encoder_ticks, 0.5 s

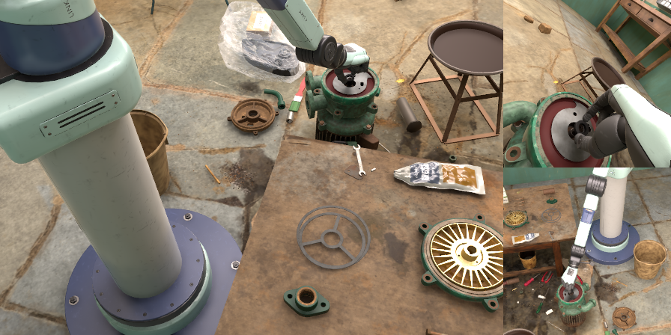R joints -9 113 -11 37 -2 -20 15, 710 76 325, 22 2 -98, 97 10 22, 11, tips 15 28 125, 16 64 125, 6 44 69, -10 41 61, -21 40 56. Camera -54 -648 1187, 32 55 -77, 82 -57 -6
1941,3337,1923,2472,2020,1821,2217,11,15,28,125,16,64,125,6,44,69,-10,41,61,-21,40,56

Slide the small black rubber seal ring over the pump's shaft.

1946,3364,1922,2430,2023,1835,2214,0,16,33,124,15,60,125,6,43,69,-10,41,61,-21,40,56
